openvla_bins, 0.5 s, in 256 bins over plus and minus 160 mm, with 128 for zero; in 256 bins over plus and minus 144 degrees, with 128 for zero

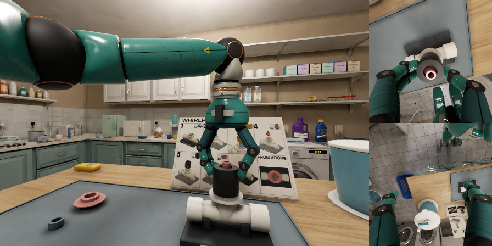R 355 -239 2, 0 100 3, -94 -1 34, 126, tips 0 -75 146, 12 74 147, -12 74 147. L 87 96 336, 0 100 3, 82 1 -57, 45, tips 0 32 146, 12 -30 147, -12 -30 147. Base. Head 20 1. Camera 254, 0 -100 -2

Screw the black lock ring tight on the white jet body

128 128 128 128 128 128 255 128 128 128 128 128 128 128 128 128 129 128 129 128 181 130 61 128 128 128 128 128 128 128 128 128 128 128 128 128 128
